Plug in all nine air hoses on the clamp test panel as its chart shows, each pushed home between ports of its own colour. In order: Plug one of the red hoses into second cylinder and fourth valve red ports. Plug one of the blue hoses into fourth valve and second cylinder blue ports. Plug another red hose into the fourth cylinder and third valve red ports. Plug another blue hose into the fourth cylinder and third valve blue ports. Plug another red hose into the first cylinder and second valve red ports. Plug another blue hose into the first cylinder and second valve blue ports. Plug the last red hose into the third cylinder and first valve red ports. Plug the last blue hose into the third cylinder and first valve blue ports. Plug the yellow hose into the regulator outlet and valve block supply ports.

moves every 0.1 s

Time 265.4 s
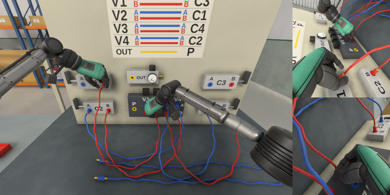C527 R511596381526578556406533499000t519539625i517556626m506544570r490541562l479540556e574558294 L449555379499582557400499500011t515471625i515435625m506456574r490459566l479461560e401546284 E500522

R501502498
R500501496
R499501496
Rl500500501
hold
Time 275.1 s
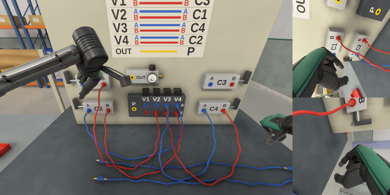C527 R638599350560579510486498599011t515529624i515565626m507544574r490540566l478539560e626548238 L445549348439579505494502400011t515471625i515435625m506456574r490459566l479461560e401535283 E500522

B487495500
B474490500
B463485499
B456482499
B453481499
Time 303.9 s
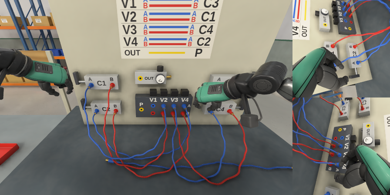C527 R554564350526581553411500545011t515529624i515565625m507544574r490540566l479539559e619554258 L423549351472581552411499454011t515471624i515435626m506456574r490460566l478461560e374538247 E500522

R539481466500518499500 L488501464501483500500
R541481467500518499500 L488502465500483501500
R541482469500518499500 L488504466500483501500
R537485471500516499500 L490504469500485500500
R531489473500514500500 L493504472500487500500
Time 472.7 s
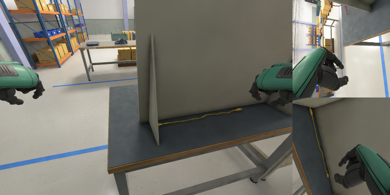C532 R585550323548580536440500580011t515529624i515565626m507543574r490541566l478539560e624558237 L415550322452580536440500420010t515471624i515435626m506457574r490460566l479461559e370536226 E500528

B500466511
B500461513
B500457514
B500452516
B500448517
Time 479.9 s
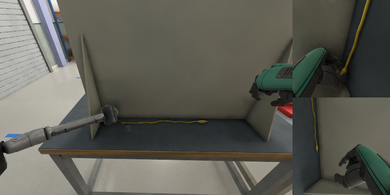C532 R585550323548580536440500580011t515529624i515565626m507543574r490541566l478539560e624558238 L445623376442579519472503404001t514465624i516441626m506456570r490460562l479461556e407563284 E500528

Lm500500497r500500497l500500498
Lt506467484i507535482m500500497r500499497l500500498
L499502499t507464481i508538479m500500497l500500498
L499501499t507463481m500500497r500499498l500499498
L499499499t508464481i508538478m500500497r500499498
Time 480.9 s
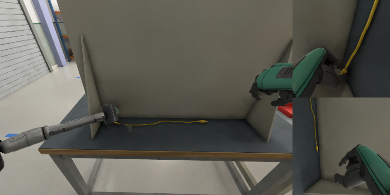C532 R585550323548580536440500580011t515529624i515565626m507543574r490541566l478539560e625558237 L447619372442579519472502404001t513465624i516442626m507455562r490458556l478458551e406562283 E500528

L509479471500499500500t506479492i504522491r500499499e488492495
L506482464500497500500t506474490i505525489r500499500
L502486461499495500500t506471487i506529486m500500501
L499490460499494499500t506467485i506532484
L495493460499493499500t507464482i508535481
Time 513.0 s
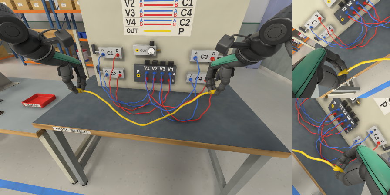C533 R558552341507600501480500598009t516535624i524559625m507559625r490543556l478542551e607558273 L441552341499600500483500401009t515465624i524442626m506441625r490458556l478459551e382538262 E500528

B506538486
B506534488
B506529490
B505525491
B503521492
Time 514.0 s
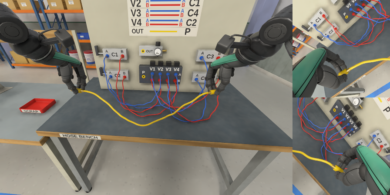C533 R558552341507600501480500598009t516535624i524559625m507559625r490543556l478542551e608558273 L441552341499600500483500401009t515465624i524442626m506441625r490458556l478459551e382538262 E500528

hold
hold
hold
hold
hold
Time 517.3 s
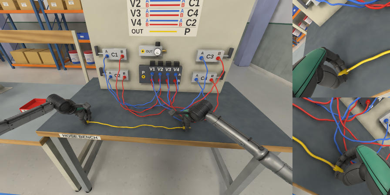C532 R551621364507600500507500600009t516535624i524559625m507559625r490543556l478542551e595582270 L418621374500600500496500400009t514466624i524442625m506441625r490457556l478459551e389559270 E500528

L500501500
hold
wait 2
Rt502515495i498494498m499493497 Lt502486495i499508497m500507497
Rt501505498i499498499m500498499 Lt501495499i500503499m500502499
Rt500499500i500501500m500501500 Lt500501500i500499500m500499500
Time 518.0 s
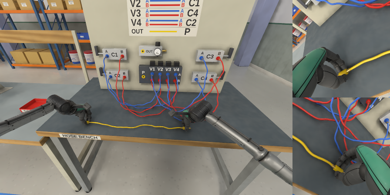C532 R551621364507600500507500600010t516535624i524560625m506559625r490543556l478542551e595582270 L418621374500600500496500400010t514466624i524442625m506441625r490457556l478459551e389559270 E500528

Rt500499500i501501500m500501500 Lt500501500i500498500
Rt500499500i501502500m500502500 Lt500501500i499498500m500498500
Rt500498500i500502500m500502500 Lt500502500i500498500m500498500
Rt500497500i500503500m500503500 Lt500504500i500496500m500496500
Rt500496500r500499502l500499501 Lt500503500i500496500m500497500r500501502l500501501
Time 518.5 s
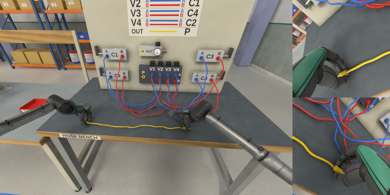C532 R551621364507600500507500600016t516532624i524563625m507563625r490543556l478542551e595582270 L418621374500600500496500400016t514469625i524438626m506438625r490457556l478459551e389559270 E500528

Ri500501500r500500504l501497503 Lt501502500r500503504l500501503
Rt499499500m500501500r500499504l500499504 Lr500502506l501503504
R500498500i499500501r501497504l501499503 L500499500r500501504l501501505
R500494500t499500500r500497504l501500506 L500494500
R500490500r500499504 L500489500500500501500r500500502l500500503
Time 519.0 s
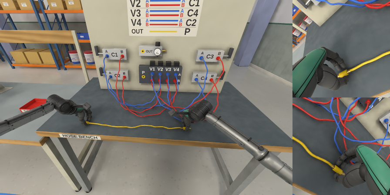C532 R551620364507600500507500600020t515529624i524564625m507564625r490541561l478540555e595582270 L417621374500600500496500400020t515471625i524436626m506436625r490460562l479461556e389559270 E500528

R499488500500500496500r500501503 L501487500500501505500r500500502
R498489500499500491500r500500502 L502489499501501509500r500500502l500500502
R497490500499500487500r500500502 L503491499501500514500r500500502
R498491500499500485500e491492514 L503492499501500517500r500500502
R497491500499500483500 L504491500501501519500
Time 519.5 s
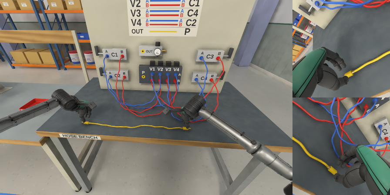C532 R550615364524597499507500600020t515529624i524564626m507564625r490540566l479540559e592579275 L418615374481598502495501400021t515471625i524436626m506436625r490460565l478461559e390557271 E500528

R497491500499501483500 L503492499501501519500
R495491500500500483500 L504492499502501519500e507495510
R496492500500500483500 L503492499502500518500
R495493500499500484500 L503492500502500517500
R495494501499500487500 L503493499501500515500
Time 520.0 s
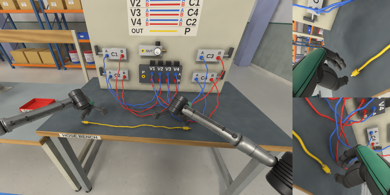C533 R549610363552586498507498600020t515529624i524564626m507564625r490540566l479540559e584576282 L418610373450586505493502400021t515471625i524436626m506436625r490460566l478461559e394555276 E500528

R496495500500500490500 L503496499500501511500
R498497500500501493500 L502497499500501508500
R498498500500500496500 L501498499
hold
R500500499500500500500
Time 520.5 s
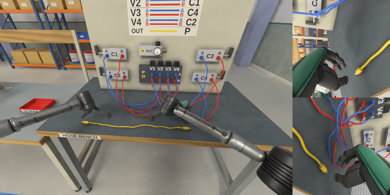C533 R548608364561579497507498600020t515529624i524564626m507564625r490540566l479540559e581575284 L418608373440579506492502400021t515471625i524436626m506436625r490460566l478461559e396555278 E500528

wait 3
R500500500 Lt500501500i500498500
Lt500509501i499488502m500508494
Lt500524502i498473502m499518477
Lt500533500i494468500m500520461
Lt500532497i495472496m500511463
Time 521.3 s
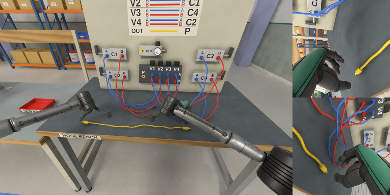C533 R548608364561579497508498600020t515529624i524564626m507564625r490540566l479540559e581575284 L418608373440580506492502400038t515486627i522416628m506450610r490460566l478461559e396555278 E500528

Li495484496m501504476
Li496493497m501500488
Lm500500493
Li499498499
Ri500501500
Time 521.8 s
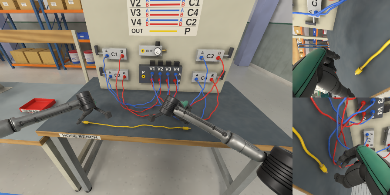C533 R548608364561579497507498600020t515529624i524564626m507564625r490540566l479540559e581575284 L418608373440580506492502400070t515512623i515398625m506457575r490460566l478461559e396555278 E500528

Rt500494501i500508501m499496497
Rt500482502i498521502m498484484
Rt500468501i494533500m499478465
Rt500467498i494531497m501484460
Rt500475496i494521496m501497470
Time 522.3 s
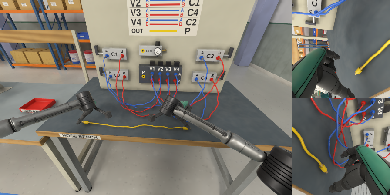C533 R548608364561579497507498600054t515500626i519596627m505543592r490540566l479540559e581575284 L418608373440580506492502400070t515512623i515398625m506457574r490460566l478461559e396555278 E500528

Ri496509497m501501484
Rm500500493
Rm500499496
Rt500504501i500496501 Lt500495501i499501500
Rt500512502i500488502 Lt500489501i499506500
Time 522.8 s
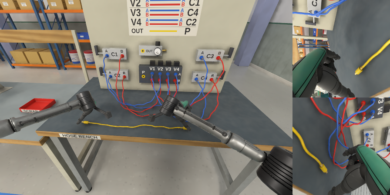C533 R548608364561579497507498600068t515490623i515603624m506543574r490540566l479540559e581575284 L418608373440580506492502400066t515509624i515400626m506457574r490460566l478461559e396555278 E500528

Rt500517501i500483501 Lt500485501i500511500
Rt500514501i500486501 Lt500487500
Rt500511500i500489500 Lt500488500i500510500
Rt500511500i500488500 Lt500487500i500512500
Rt500513500i500489500 Lt500486500i500512500
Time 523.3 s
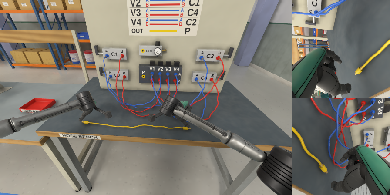C533 R548608364561579497507498600039t515509625i515583626m506543574r490540566l479540559e581575284 L418608373440580506492502400040t515491624i515415626m506457574r490460566l478461559e396555278 E500528

Rt500511500i500488500 Lt500488500i500511500
Rt500509500i500488500 Lt500491500i500512500
Rt500509500i500494500 Lt500492500i500512500
Rt500508500i500494500 Lt500493500i500506500
Rt500503499i500494499 Lt500497500i500505500
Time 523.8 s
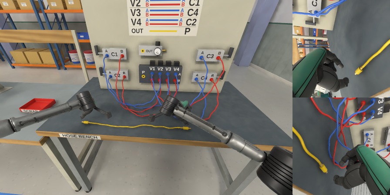C533 R548608364561579497507498600015t515526625i515568626m506543574r490540566l479540559e581575284 L418608373440580506492502400015t515474624i515432626m506457574r490460566l478461559e396555278 E500528

Ri500498500 Lt500497500i500502500
Rt500503499i500497499 Lt500497499i500506499
Rt501510498i501492498m500500498r500500498l500500499 Lt501500500i500501500
Rt500498501i499500500m500500499r500500499l500499500 Lt500499500
Rt500498501i499502501m500500501r500500501
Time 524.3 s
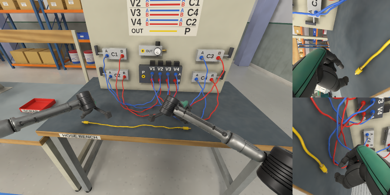C533 R548608364561579497507498600009t515529624i515562625m506543573r490540565l479539559e581575284 L418608373440580506492502400012t515473624i516435626m506457574r490460566l478461559e396555278 E500528

Rt500497501i499505501r500500501
hold
Rt500501500
hold
R500500500
R501507499500501500500 L500507500500502500500
R501517499500502500500 L499518499501505500500
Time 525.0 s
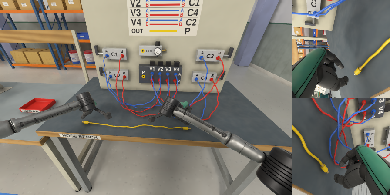C533 R549610363561579497509498600012t515528624i515566625m506543574r490540566l479539559e580575284 L418610373440580507490502401011t515472624i516434626m506457574r490460566l478461559e396555278 E500528

R501526499500502500500 L499528499501505501500
R500529499 L499531500500504500500
R500524500e497505498 L500525500
R500514500e498501500 L500515500
R500506500 L500506500
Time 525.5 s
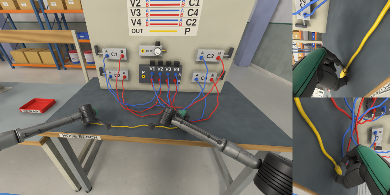C533 R549622363561579496510498599012t515528624i515566625m506543574r490540566l479539559e579579282 L418623373440579510485502401011t514472624i516434626m506457574r490460566l478461559e396560277 E500528

R500502499
L500501499
Lt501501500
Li499500499
R500502500
R500503500t501500500
R500504500 Lt502502501
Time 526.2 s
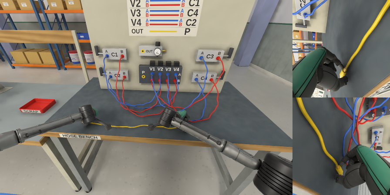C532 R548622363561579496510498599011t514528624i515566625m506543574r490540566l479539559e579579282 L418623373440579511485502401011t514471624i515435625m506457574r490460566l478461559e397560277 E500528

Li500500501
Rt503500500
R501503500
Lt502500501i500502500
R502503500t502504500i500496500 L500502500t501496500i500507499
R503502500 L500503500t501495500
Ri501496500 Lt501494500i500506500
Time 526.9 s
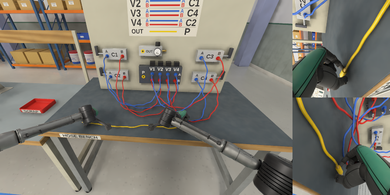C532 R549622364561579496510498599010t513529624i515565625m506543574r490540566l479539559e579579283 L418623373440580510485502401008t513470625i515438625m506457574r490460566l478461559e397560277 E500528

Rt502504500i501495500 L500503501t502494500i501505500
Rt501504500i500495500 Lt502494500i501505500
Ri501494500 Lt502492497i501508497
R500503500499501500500t501504500i501493499 Lt503482493i503517493m500500497r500500497l501500498
Rt501502500i501495499 Lt504474489i505526488
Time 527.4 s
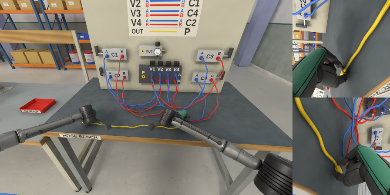C532 R549622364561579496510497599004t514533624i515561626m506543574r490540566l479539559e579579283 L419623374440579511485503401002t514466625i516440626m506457574r490460566l478461559e397560277 E500528

R501503500t502512496i503485495m500500498r500500498l500501499 Lt504474489i505527487r500500497l501499497
Rt503521492i504476490m500500497r500500497l501500497 L500503499m500500497r500500497
Rt503525489i505473487m500500497 Ll501500498
Rm500500497r500500497l501501497 Li505526488m500500497r500500497l500500498
Rt505524490i498473487m500500497r500500497l501500497 Lm500500497l500500498
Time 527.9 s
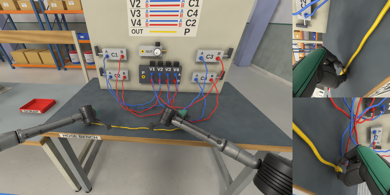C532 R549622364561579496511497599000t511536623i519558626m506543571r490540563l479539556e578579283 L419623374440579511485503401001t514464624i516441625m506456569r490460561l479460555e397560277 E500528

Rt508524490m500500497l500500498 Lr500499497l500500498
Rt509525490m500500497r500500497l500500498 Lm500500497r500499497l500499498
hold
Rm500500497r500501497l500501498 Lm500500497r500499498l500499498
hold
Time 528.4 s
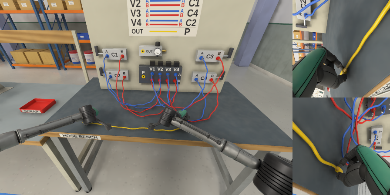C532 R549622364561579496510497599000t511535623i518557626m506543566r490541558l479540553e578579283 L419623373440579511485503401001t514464624i516441625m506456565r490459557l478459552e397560277 E500528

Rm500500497l500501498
R500500501500500500500t507526489m500501498r499501499 Lm500499498r499499499l500499499
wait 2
Rm500501499r500501499l500501499
hold
Rt504513496i501486495
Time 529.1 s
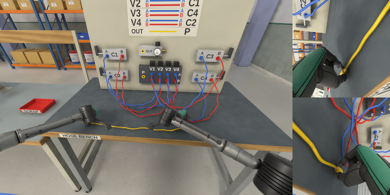C532 R549622364561579496510497599001t510536623i518557626m506545563r490542556l478542551e578579283 L419623373440579511485503401001t514464624i516441625m506455562r490458556l478458551e396560277 E500528

Rt500499500i500499500m500499501r500499501l500499501
Ri500501500
Rt500499500i500501500
Rt500499500i500502500
Rt500498500i500503500
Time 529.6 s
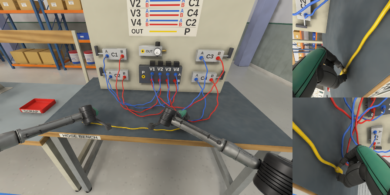C532 R549622364561579496510497599004t510533624i518559626m506544564r490541557l478541552e578579283 L419623373440579511485503401001t514464624i516441625m506455562r490458556l478458551e396560277 E500528

Rt503495500i499506499m500500504r500500502l501499502
Ri498507499m500500506l501499504
Rt504498501i498505500m500500506r500499506l501499503
Ri498501500m500500502r500499504l501499505
R500498500m500500502
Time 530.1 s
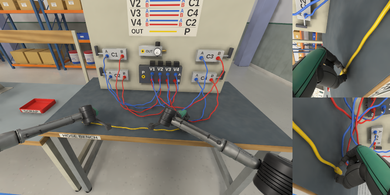C532 R549622364561579496510497599012t514528624i516567625m506544570r490540561l479539555e578579283 L419623373440579511485503401001t514464624i516441625m506455562r490458556l478458551e396560277 E500528

R500495499499500500500m500500502r500500502l500500503
R500485499r500500502
R500472500i500499500m500500502r500500502l500500501
R499468500m500500502r500500502
R498473500m500500502
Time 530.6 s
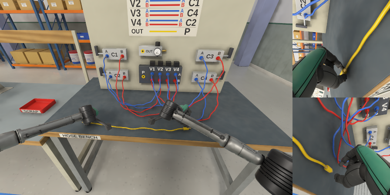C532 R549613364561579496510498599011t514529625i515566625m506543572r490540565l479539559e580576284 L419623373440579511485503401001t514464624i516441625m506455562r490458556l478458551e396560277 E500528

R498483500m500500502
hold
hold
hold
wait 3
R499501501
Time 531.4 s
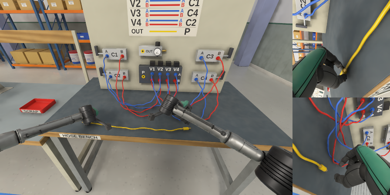C532 R548608363561579495510498599011t514529625i515565625m506543574r490540566l479539559e580575285 L419623373440579511485503401001t514464624i516441625m506455562r490458556l478458551e396560277 E500528

hold
hold
hold
R501506499500495500500
R501512497500490500500
R501517497500488500500
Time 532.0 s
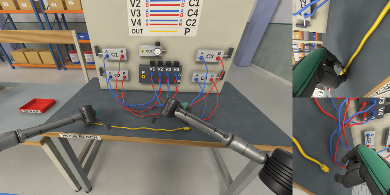C532 R549610363561579498506498600011t514529625i515565625m506543574r490540566l479539559e582576283 L419623373440579511485503401001t514464624i516441625m506455562r490458556l478458551e397560277 E500528

R501519498500488500500
R501523499500492500500
R500525500500496500500e503504495
R499520501
R500511501
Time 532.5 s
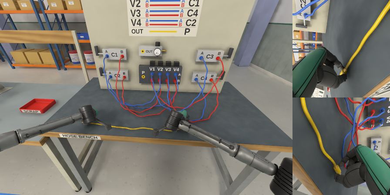C532 R549621363561579507491498600011t514529625i515565625m506543574r490540566l479539559e586579279 L419623373440579511485503401001t514464624i516441625m506455562r490458556l478458551e396560277 E500528

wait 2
R500501500t501500500
hold
Rt502504500i500498500
R500502500t501506500i500496500
R501503500i500496500
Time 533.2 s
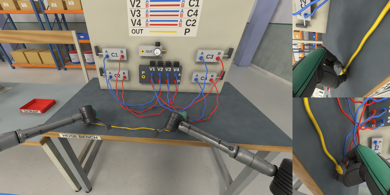C532 R549622363561579507491498600006t513532625i515563625m506543574r490540566l479539559e586579279 L419623373440579511485503401001t514464624i516441625m506455562r490458556l478458551e397560277 E500528

Rt501506500i500495500
Rt502506500i501495500
Rt502506500i501494500
Rt502507498i501493498m500500499
Rt503516493i503483493m500500497r500501498l500501498 Lt504476490i505527487r500499500
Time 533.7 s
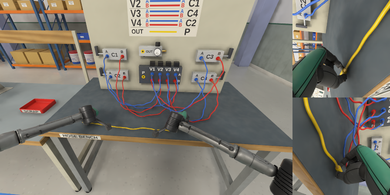C532 R549622363561579508491497600002t514536625i515562626m506543574r490540566l479539559e586579279 L419623374440579511485503401001t514464624i516441625m506455562r490458556l478458551e397560277 E500528

Rt504525488i505474488r500500497l501500497
Rt504527488i505473488m500500497l501501497
R500503500t504526489m500500497r500500497l501501498
Rt504529486i506470485m500500497r500500497l501500498 Lt505472487i506531484
R500502500t505534483i507466482m500500497l500500498 L500502500t506467484i507535480
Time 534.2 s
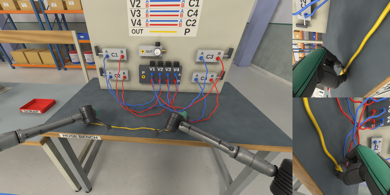C532 R549622363561579508491497600000t514537624i516560625m507544569r490540561l479540555e586579279 L419623374440579511485503401001t514464624i516441625m506455562r490457556l478458551e397560277 E500528

R500501500t505535482i507465481m500500497r500500497l500500498 L500501500t506466483i507536479
R500499500m500500497l500500498 L499499500
R500497499m500500497r500501497l500501498 L499497500
R500493499t506532484i507467483m500500497l500501498 L500493499t506469486i507533482
R499488499t505524490i505475489m500500497r500501498l500501498 L502487499t505477491i505526488r500499499
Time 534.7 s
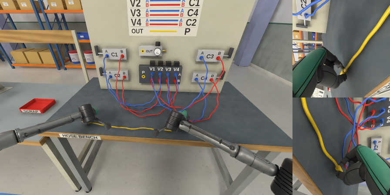C533 R549621362561579507491498600000t513537624i516560625m507544565r490541558l479541552e586579278 L419622373440580510485502401001t514464624i516442625m506455562r490457556l478458551e396560276 E500528

R498478496500497500500t504516494i503482493m500500497r500501498 L505477498500504500500t504484495i503519493m500499499
R496468492499493500500i503483493m500501498l500501499 L509467496500509500500t503485495i503518493
R493462487499488501500r499501499 L515463492499513500500
R489462482499484501500t504521492i504479492r499502499 L520464490499517500500t503481493i503519492m500500501
R486464478499483501500t504524490i504476490 L526469488499518500500t504477492i505523490m500501501r500501500
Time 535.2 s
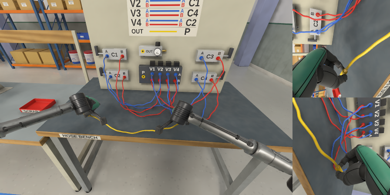C532 R546605358558580516475498597001t514537624i516560625m507545562r490542556l478542551e593575277 L425606371443580521468501405002t514466624i516442625m506454562r490456555l478458550e391554273 E500528

R484466476499483500500t505527488i505473487r500501500e517487496 L529474486499518500500t504474489i505526487
R482467475498483500500t505530485i503469484e515486497 L533480485499518499500t505471487i506529485e493489495
R481468475498483501500t508533483i502467481 L534482485499518499500t505467484i507532482
R481467477498483501500t511535482i506466481 L536483484498518499500t506464482i507534480
R481466480499483501500 L536484484498518499500t506467484i507532482
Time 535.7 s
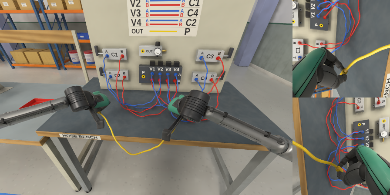C532 R535586344549580534443500582000t511537624i516559625m507545562r490543556l478542551e600568275 L445594362455581538436500423001t514465624i516442625m506455562r490457555l478458550e387549270 E500528

R481463485499482501500 L536483485499518500500t506466484i507533481
R483460490498482501500 L535482485499518500500t506465483i507534480
R486459495498483500500 L535482485499519499500t505471487i506529485r500499500
R487458499499483501500 L535482485499519499500
R488457501499483501500 L535481485499518499500t506468485i506532483e504490506
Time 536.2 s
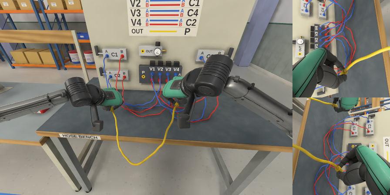C532 R527564341535581546420500560000t512537624i516559625m507545562r490543556l478542551e600561279 L464584355470581550414500449001t513465624i516443625m506455562r490456555l478458550e388547271 E500528

R489456502499483501500 L535481485498518499500t507465482i507534480
R490456502499483501500 L535481485498518499500
R491457501499483501500t511536481i507467482 L535482485499518499500
R490457499499483501500 L535483485499518499500
R490457498499483501500 L535483486499519500500
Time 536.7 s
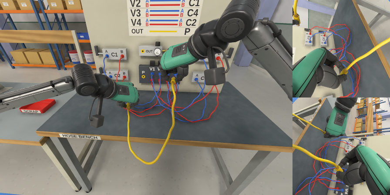C532 R520541342518583553405500532000t513537624i516559625m507545562r490543556l478542551e596552284 L483575347489582556402500480001t513465624i516442625m506455562r490456555l478458550e392543276 E500528

R487458497499482501500 L536485487499519500500
R483461497499483500500 L538487488499517499500
R478468499499488500500 L537489492499513499500e520495517
R475477503499493500500 L534492495499509500500e520494516
R477487505500496500500 L527495497499505500500t507468485i506532482
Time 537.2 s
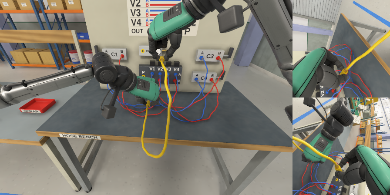C533 R510525342506584554400501510000t515537624i516559625m507545562r490543556l478542551e585542292 L503569343502583555400500505001t513465624i516442625m506455562r490456555l478458550e401540284 E500528

R482494505 L520497499t506471487i505529485
R491498503 L511499499t505479492i503522490m500499499
Rt506533483i506469484 Lt504484495i502517493
Rt505526489i505476490r500501499 L501499500
Rt504518493i503484494m500501499 Lt505484494i499518492m500500501
